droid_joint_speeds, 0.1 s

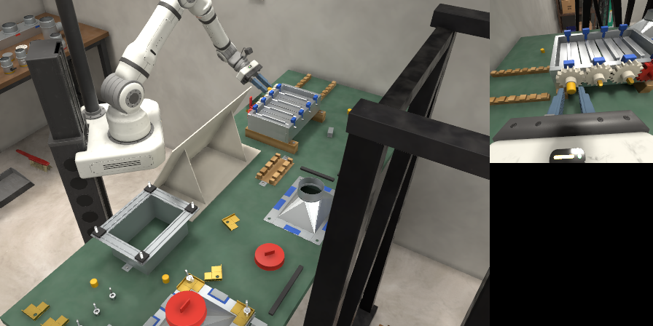R joints -38 45 106 100 -61 -34, 612 183 92, 61 -61 -50, -71 -71 0, 26. Torso joints 532. Base. Camera 193 -1392 1051, 15 75 -64, 98 -21 -1

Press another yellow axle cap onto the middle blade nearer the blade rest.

[-0.27, -0.30, 0.21, 0.20, -0.05, -0.01, 0.69, 0.000, 0.000, 0.000, 0.00]
